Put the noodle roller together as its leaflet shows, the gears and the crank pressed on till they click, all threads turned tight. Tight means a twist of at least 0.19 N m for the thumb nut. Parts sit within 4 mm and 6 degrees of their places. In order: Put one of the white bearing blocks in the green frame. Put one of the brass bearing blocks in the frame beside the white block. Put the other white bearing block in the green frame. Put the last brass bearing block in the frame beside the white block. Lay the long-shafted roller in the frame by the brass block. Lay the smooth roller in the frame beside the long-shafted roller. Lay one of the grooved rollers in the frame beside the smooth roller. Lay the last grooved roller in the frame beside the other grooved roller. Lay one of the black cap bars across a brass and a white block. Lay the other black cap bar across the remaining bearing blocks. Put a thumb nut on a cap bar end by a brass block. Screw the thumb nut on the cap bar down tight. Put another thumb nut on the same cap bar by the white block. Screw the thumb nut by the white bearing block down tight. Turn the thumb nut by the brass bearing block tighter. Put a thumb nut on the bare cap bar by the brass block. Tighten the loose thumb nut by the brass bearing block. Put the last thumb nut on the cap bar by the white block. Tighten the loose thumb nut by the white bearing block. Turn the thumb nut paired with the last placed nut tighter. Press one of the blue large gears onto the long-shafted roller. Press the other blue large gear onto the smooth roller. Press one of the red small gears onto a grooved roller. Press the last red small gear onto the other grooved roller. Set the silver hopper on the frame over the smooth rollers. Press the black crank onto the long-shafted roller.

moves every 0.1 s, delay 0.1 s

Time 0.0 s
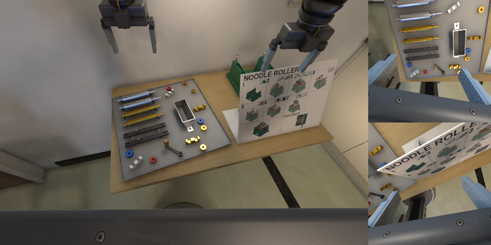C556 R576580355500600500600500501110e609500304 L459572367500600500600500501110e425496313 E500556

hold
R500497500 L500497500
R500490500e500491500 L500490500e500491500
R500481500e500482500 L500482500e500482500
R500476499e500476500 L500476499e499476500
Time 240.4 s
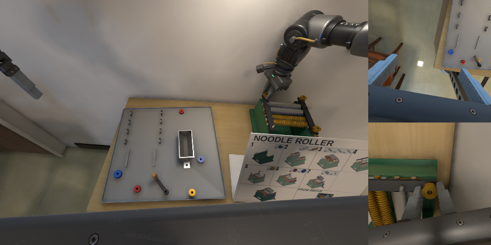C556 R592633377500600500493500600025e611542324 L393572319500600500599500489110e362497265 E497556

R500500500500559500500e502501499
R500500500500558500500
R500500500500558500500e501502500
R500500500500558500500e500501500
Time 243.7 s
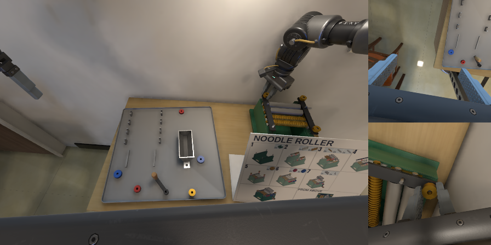C556 R592634378500600500457500590024e610539324 L393572319500600500599500489110e362497265 E497556

R500500500500533500500
R500500500500546500500
R500500500500553500500
R500500500500558500500
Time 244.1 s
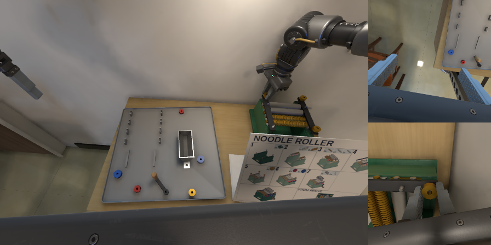C556 R592634377500600500493500600024e611541323 L393572319500600500599500489110e362497265 E497556

R500500500500559500500
R500500500500558500500e500502500
R500500500500558500500e497497501
R500500500500558500500e497496501
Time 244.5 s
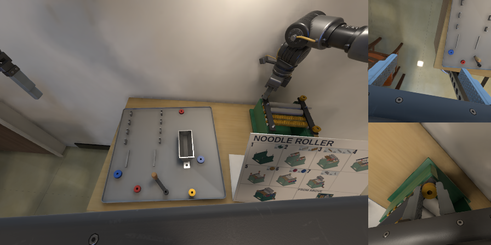C556 R592634377499600500568500574024e612545323 L393572319500600500599500489110e362497265 E497556

R500500500500559500500
R500500500500559500500e498502501
R500500500500557500500
R500500500500552500500
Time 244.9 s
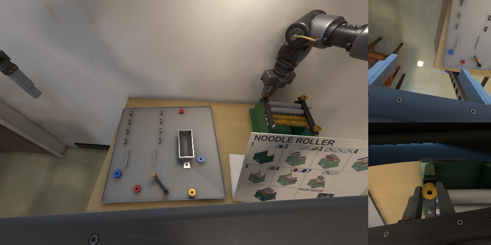C556 R592633378500600500600500502024e612544323 L393572319500600500599500489110e362497265 E497556

R500500500500543500513e499505500
R500500500500526500500
hold
hold
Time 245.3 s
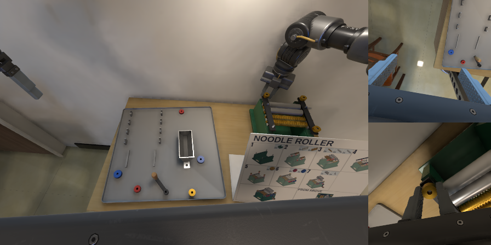C556 R592634378500600500584500446024e612547323 L393573319500600500599500489110e362497265 E497556

hold
hold
R500499500500497500500
R500499500500484500500
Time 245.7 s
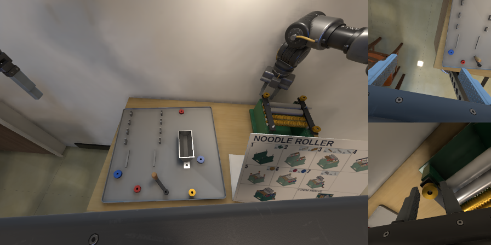C556 R592634378500600500583500445037e612547323 L393573319500600500599500489110e362497265 E497556

R500500500500469500500
R499500499500454500500
R500500499500446500500
R500500500500443500500e496487501
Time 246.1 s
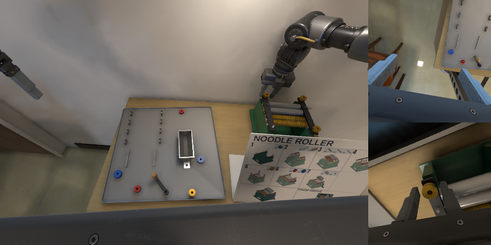C556 R592634377500600500599500489037e612545323 L393573319500600500599500489110e362497265 E497556

R500500500500442500500
R500499500500441500500
R500499500500442500500
R500500500500442500500e497494501
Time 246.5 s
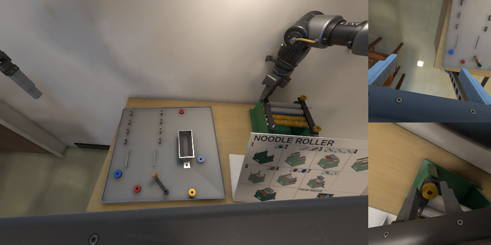C556 R592633378499600500576500565037e611540323 L393572319500600500599500489110e362497265 E497556

R500500500500442500500e500500500
R500500500500443500500
R501500500500444500500e500500500
R500500500500448500500
